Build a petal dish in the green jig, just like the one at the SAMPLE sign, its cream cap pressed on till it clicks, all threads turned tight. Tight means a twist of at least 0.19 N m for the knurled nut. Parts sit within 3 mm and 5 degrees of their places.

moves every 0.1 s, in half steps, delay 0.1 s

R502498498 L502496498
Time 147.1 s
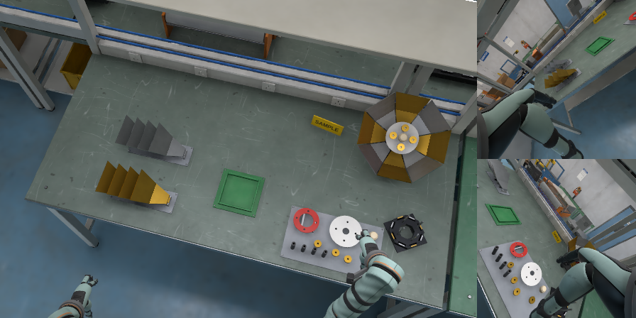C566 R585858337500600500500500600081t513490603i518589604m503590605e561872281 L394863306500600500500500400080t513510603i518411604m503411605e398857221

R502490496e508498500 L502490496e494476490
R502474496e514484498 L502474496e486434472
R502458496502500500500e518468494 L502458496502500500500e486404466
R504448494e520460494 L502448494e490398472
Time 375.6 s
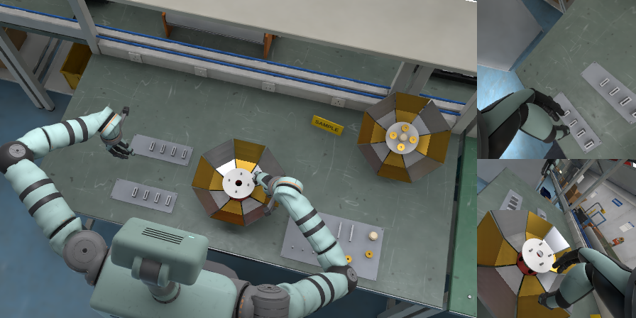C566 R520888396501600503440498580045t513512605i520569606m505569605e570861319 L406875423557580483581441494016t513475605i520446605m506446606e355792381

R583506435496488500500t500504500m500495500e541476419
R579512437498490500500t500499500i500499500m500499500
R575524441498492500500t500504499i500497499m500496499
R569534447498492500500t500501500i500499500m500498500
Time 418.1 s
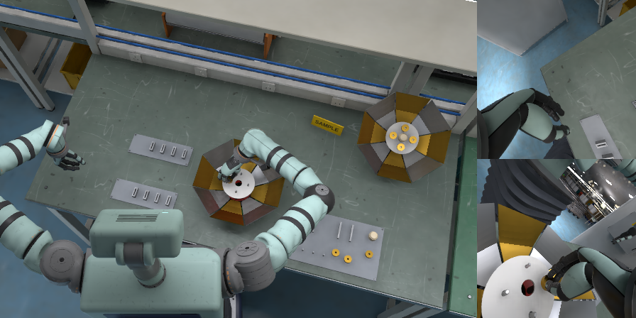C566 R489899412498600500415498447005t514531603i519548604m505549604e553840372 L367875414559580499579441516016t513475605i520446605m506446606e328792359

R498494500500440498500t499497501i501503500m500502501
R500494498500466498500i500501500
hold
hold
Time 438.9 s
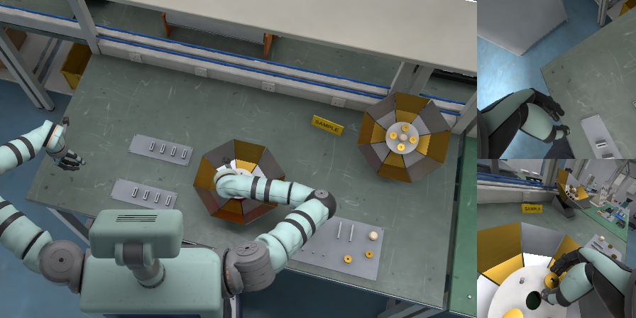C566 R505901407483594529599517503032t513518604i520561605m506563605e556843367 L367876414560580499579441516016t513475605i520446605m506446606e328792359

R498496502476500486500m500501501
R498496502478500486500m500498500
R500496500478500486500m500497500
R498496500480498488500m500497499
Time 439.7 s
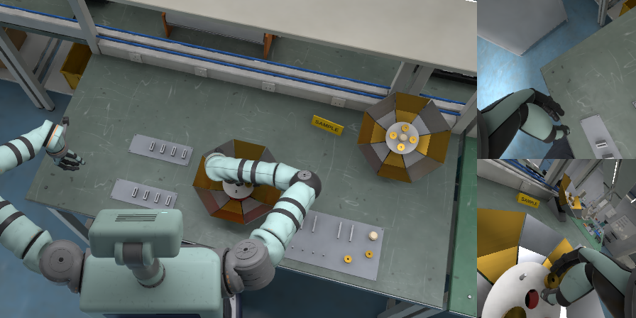C566 R505901408500600500600500501031t513517604i520561605m506561605e545836379 L366876414560580499579441516016t513475605i520446605m506446606e328792359

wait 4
R502498498
hold
hold
Rt500502500i500497500m500498500
Rt500504500i500494500m500496500
Rt500504500m500496500
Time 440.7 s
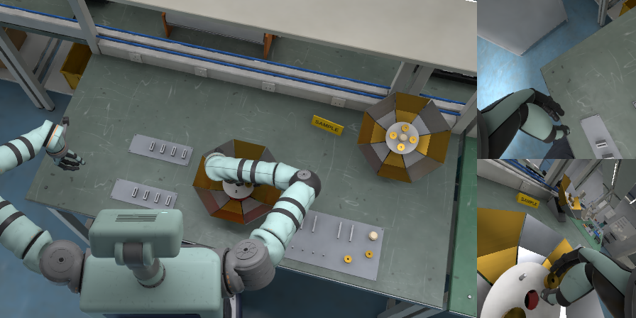C566 R505901408500600500600500501031t513518604i520561605m506561605e545836379 L367876414560580499579441516016t513475605i520446605m506446606e328792359

Rt500504500i500494500m500496500
Rt500504500i500494500m500496500
Rt500504500i500494500m500496500
Rt500499500i499499499m500496500
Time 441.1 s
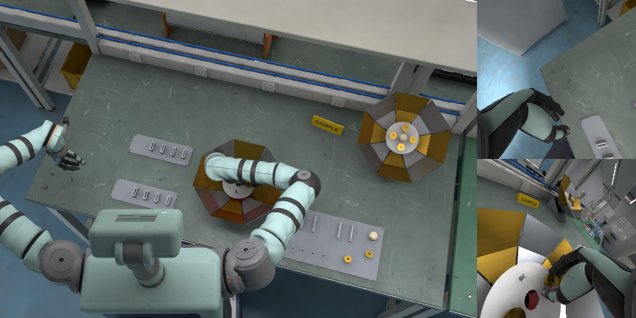C566 R505901408500600500600500501021t513522604i521554606m506556605e545836379 L366876414560580499579441516016t513475605i520446605m506446606e328792359

Rt500502500i499497499m500499500
Rt500507498i499495498m500498499
Rt501511497i499493498m500497498
Rt501512497i499493498m499496498
Ri499493498
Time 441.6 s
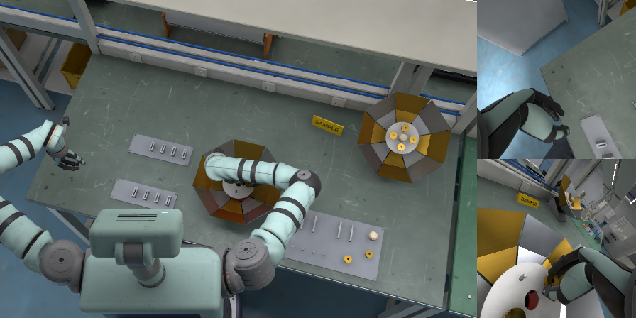C566 R505901408500600500600500501018t513523604i521553605m506555605e545836379 L367876414560580499579441516016t513475605i520446605m506446606e328792359

hold
hold
Re502514494
Re502530488
Re502538484
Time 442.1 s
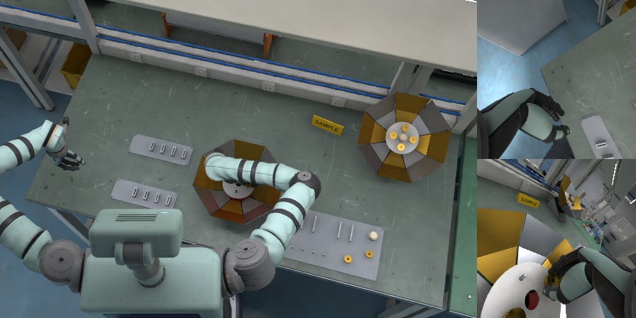C566 R505901408500600500600500501018t513523604i521553605m505555605e545837379 L366876414560580499579441516016t513475605i520446605m506446606e328792359

R500498496500504500500e498530488
R500498496500524500500
R502498496500548500500
R502498498500576500500
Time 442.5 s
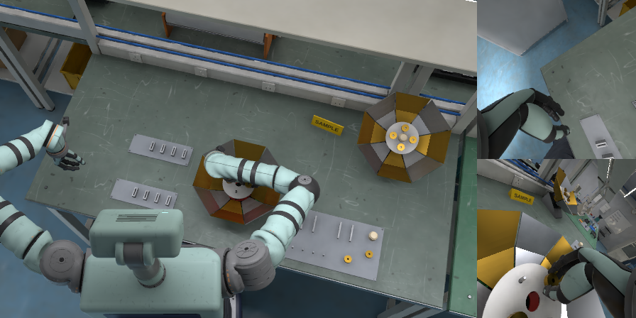C566 R505902408500600500599500488018t512523604i521553605m505554605e545841378 L367875414560580499579441516016t513475605i520446605m506446606e328792359

R500496498500596500500
R500496498500604500500e488482512
R502496498500606502500
R502498498500606502500
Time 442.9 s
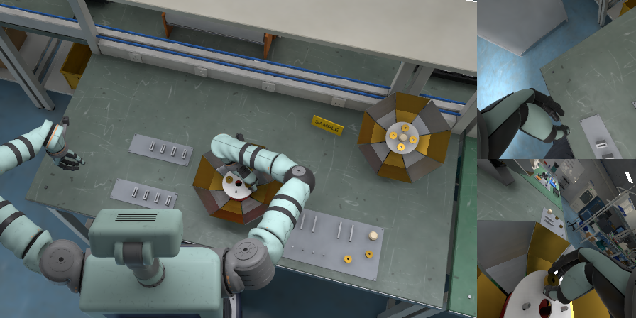C566 R505902408500600500565500424018t512523604i521553605m505555605e541835382 L366876414560580499579441516016t513475605i520446605m506446606e328792359

R500498498500606500500
R500496498500606500500
R500498498500606502500
R502498498500606502500i498492498
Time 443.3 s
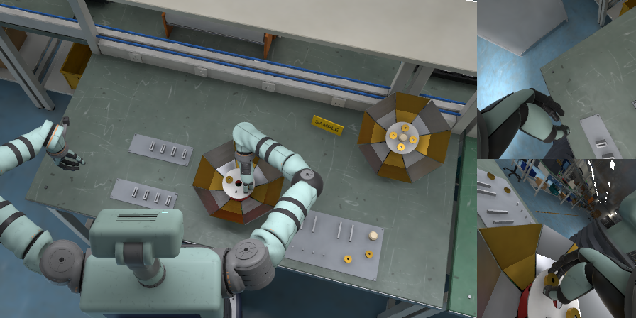C566 R505902408500600500487500401018t512523604i521553606m505555605e546834379 L367876414560580499579441516016t513475605i520446605m506446606e328792359

R502496498500606500500
R500498498500604500500
R500498498502604502500
R500498498502606502500
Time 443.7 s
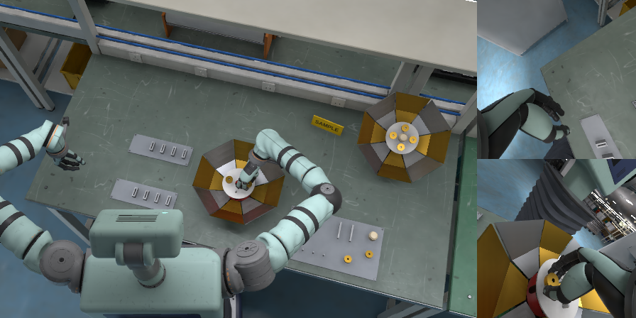C566 R505902408501600499418500442018t512523604i521553606m505554605e559835369 L367875414560580499579441516016t513475605i520446605m506446606e328792359

R500498498502606500500
R502498498502606500500e545470445
R502500498502606500500
R502500498502596500500
